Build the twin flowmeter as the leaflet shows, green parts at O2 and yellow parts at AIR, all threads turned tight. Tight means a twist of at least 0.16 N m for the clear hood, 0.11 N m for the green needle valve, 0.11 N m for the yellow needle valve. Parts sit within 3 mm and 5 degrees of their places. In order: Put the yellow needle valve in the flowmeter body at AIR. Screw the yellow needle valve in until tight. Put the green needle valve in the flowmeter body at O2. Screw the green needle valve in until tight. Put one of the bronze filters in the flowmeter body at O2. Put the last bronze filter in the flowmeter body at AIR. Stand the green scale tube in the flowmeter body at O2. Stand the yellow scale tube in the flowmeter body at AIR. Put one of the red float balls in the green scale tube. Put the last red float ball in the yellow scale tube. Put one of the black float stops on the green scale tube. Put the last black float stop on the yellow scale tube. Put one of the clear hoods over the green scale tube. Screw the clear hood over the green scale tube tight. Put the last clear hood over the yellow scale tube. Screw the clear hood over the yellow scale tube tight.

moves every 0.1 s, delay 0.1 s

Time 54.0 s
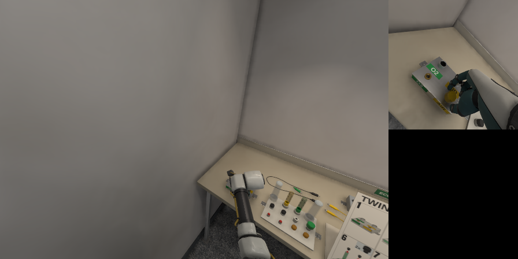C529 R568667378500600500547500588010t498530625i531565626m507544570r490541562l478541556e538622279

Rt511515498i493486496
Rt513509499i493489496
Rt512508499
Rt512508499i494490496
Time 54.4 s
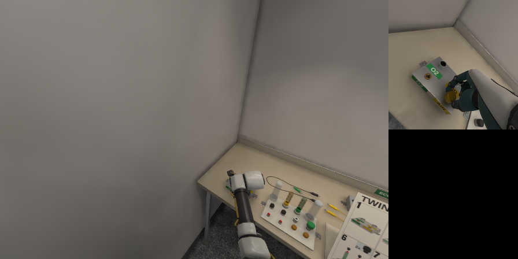C529 R568667378500600500547500588002t501535624i528561625m507544570r490541562l478541556e538623278

Rt512509498i494490496
Rt512510497i493489496
Rt513511496i493488495
Rt513512495i494488495
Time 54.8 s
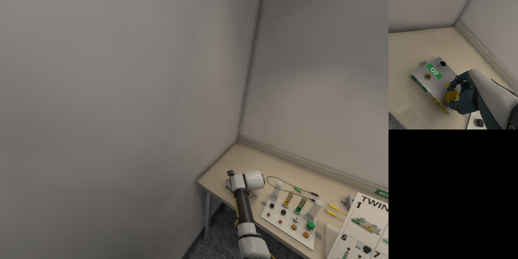C529 R568667378500600500547500588008t505532625i523564626m507544570r490541562l478541556e538623278

Rt512514495i495487495
Rt510515495
Rt503500500i497500500
Rt501498500i499503500
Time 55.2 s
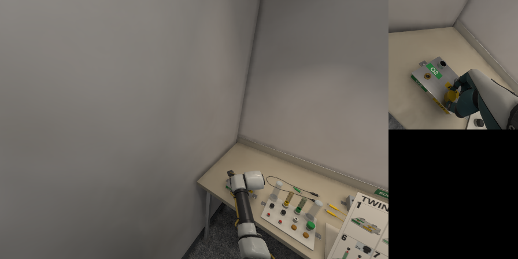C529 R568667378500600500547500588011t514529624i516566625m507544570r490541562l478541556e538623278

Rt501495500i500505500
Rt499497500i502503500
Rt492499500i507500500
Rt486504500i512496500
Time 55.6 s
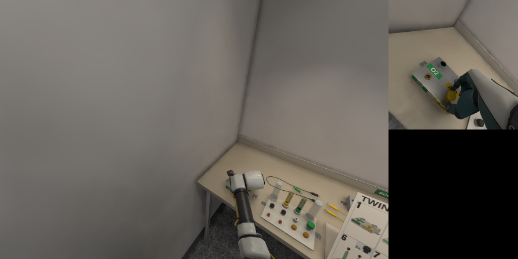C529 R568667378500600500547500588018t514525625i516571625m507544570r490541562l478541556e538623279

Rt485507500i514493500
Rt491509500i509492500
Rt500510499i501490499
Rt509514499i495487497
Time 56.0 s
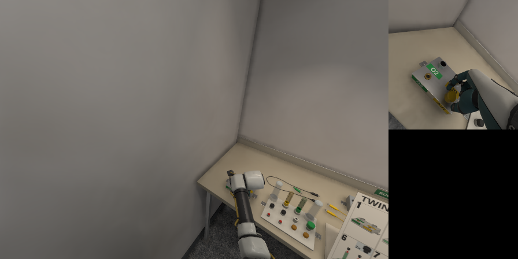C529 R568667378500600500547500588007t498532625i531563626m507544570r490541562l478541556e538622279

Rt512514498i493486496
Rt513508499i494490496
Ri493490496
Rt512507498
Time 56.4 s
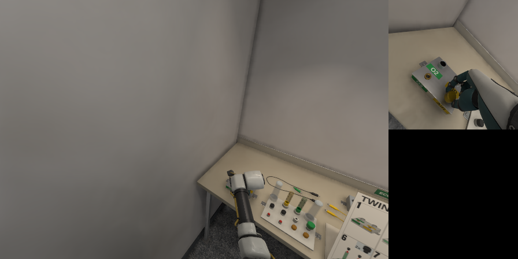C529 R568667378500600500547500588002t502536625i529561625m507544570r490541562l478541556e538623278

Rt511509497i493489495
Rt512510496i494489495
Rt512512496i494488495
Rt512513496i495487496
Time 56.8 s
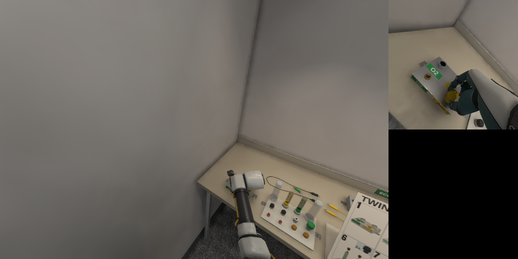C529 R568667378500600500547500588008t507531624i523565625m507544570r490541562l478541556e538623278

Ri496486496
Rt509515495i497486496
Rt502499500i497501500
Rt501496500i499504500
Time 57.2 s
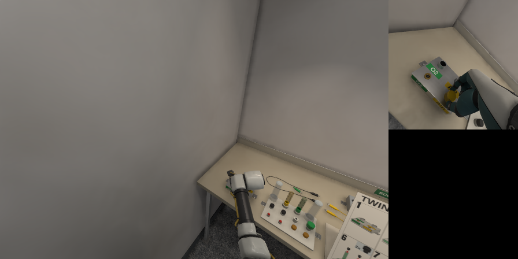C529 R568667378500600500547500588011t515529625i515566626m507544570r490541562l478541556e538623278

Rt499495500i500504500
Rt495498499i505502499
Rt488501500i511499500
Rt485506500i515494500
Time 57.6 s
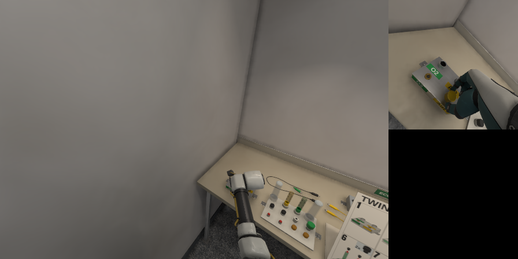C529 R568667378500600500547500588017t511525624i518570625m507544570r490541562l478541556e538623279

Rt487508500i512493500
Rt496510499i504491499
Rt506513499i496489498
Rt511514498i492486496
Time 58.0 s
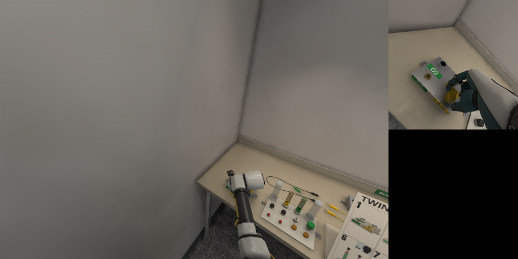C529 R568667378500600500547500588004t498534624i531562625m507544570r490541562l478541556e538622279

Rt512508500i493489497
Rt512507499
Ri495490496
Rt512509498i494489496
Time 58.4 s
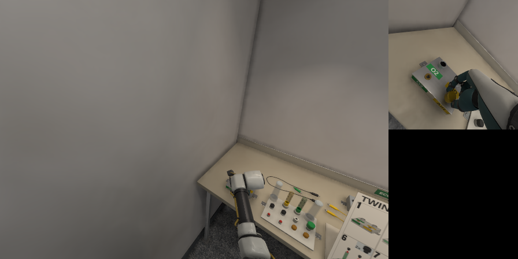C529 R568667378500600500547500588004t503534625i527562626m507544570r490541562l478541556e538623279

Rt512510496i493489495
Rt513511496i493488495
Rt512512495i495488495
Ri496487496
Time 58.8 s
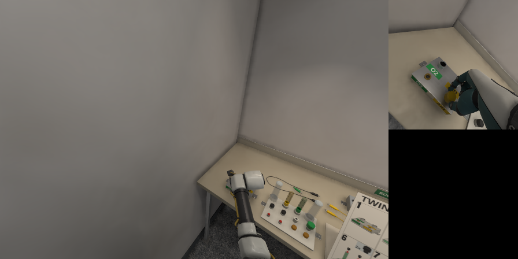C529 R568667378500600500547500588009t509531624i520565626m507544570r490541562l478541556e538623278

Rt510514496
Rt504499500i496501500
Rt504496500i498503500
Rt504495500i499505500
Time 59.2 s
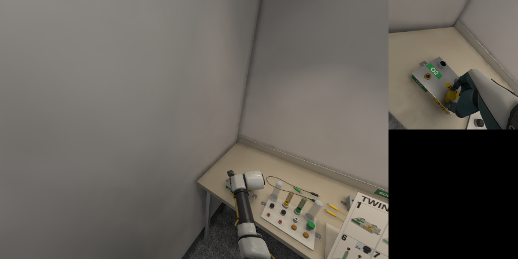C529 R568667378500600500546500589012t511529624i515567626m507544570r490541562l478541556e538623278

Rt499497500i503503500
Rt491500500i509500500
Rt485504500i513495500
Rt485508500i513492500
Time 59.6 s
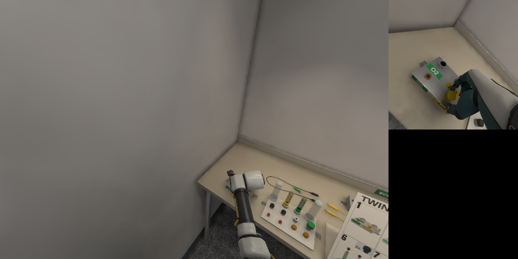C529 R568667378500600500547500588017t508525624i521570626m507544570r490541562l478541556e538623279

Rt492509499i507492499
Rt503511499i500490498
Rt510514499i494487497
Rt512513498i493486496
